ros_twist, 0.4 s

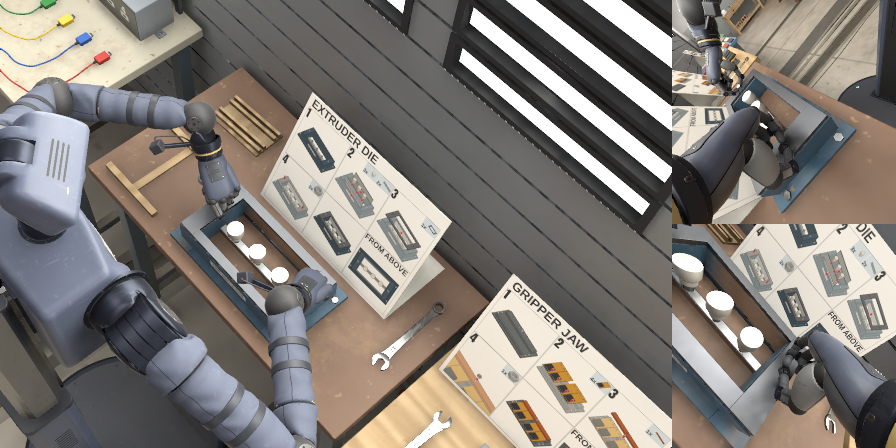R 425 -200 920, 1 1 -100, 95 31 1, 4, tips 16 33 107, 19 60 108, 6 45 63, -10 43 56, -22 42 51. L 426 96 920, 0 0 -100, 32 95 0, 5, tips 23 -32 107, 18 -60 109, 6 -45 63, -10 -42 56, -22 -41 51. Base. Camera -144 -776 2677, 37 33 -87, 74 -67 6

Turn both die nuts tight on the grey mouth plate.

right_twist: {linear: {x: -0.003, y: 0.000, z: 0.001}, angular: {x: -0.01, y: 0.01, z: -0.87}}
right_gripper: {position: 0.000}
right_thumb: {thumb_x: 0.000, thumb_y: 0.000, thumb_z: 0.000}
right_index: {index_x: 0.000, index_y: 0.000, index_z: 0.000}
right_middle: {middle_x: 0.000, middle_y: 0.000, middle_z: 0.000}
right_ring: {ring_x: 0.000, ring_y: 0.000, ring_z: 0.000}
right_little: {little_x: 0.000, little_y: 0.000, little_z: 0.000}
left_twist: {linear: {x: -0.004, y: 0.000, z: 0.001}, angular: {x: 0.02, y: 0.00, z: -0.87}}
left_gripper: {position: 0.000}
left_thumb: {thumb_x: 0.000, thumb_y: 0.000, thumb_z: 0.000}
left_index: {index_x: 0.000, index_y: 0.000, index_z: 0.000}
left_middle: {middle_x: 0.000, middle_y: 0.000, middle_z: 0.000}
left_ring: {ring_x: 0.000, ring_y: 0.000, ring_z: 0.000}
left_little: {little_x: 0.000, little_y: 0.000, little_z: 0.000}
cmd_vel: {linear: {x: 0.000, y: 0.000}, angular: {z: 0.000}}
